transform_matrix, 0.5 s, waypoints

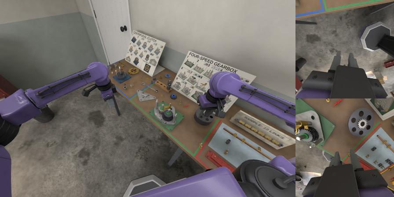R 354 -366 161, 0 0 -100, -21 -98 1, 34. L 552 85 153, 0 0 -100, -98 -19 0, 26. Base. Camera 126 -19 632, 64 -16 -75, -24 -97 0
right matrix: 0.978 -0.210 -0.004 0.354 -0.210 -0.978 -0.005 -0.366 -0.002 0.006 -1.000 0.161; gripper: 0.034
left matrix: 0.192 -0.981 0.001 0.552 -0.981 -0.192 -0.002 0.085 0.002 -0.001 -1.000 0.153; gripper: 0.026
base: 0.000 0.000 0.000

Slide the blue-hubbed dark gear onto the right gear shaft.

right matrix: 0.978 -0.211 -0.003 0.354 -0.211 -0.978 -0.005 -0.366 -0.002 0.006 -1.000 0.162
left matrix: 0.192 -0.981 0.001 0.551 -0.981 -0.192 -0.001 0.084 0.002 -0.001 -1.000 0.153
base: 0.000 0.000 0.229
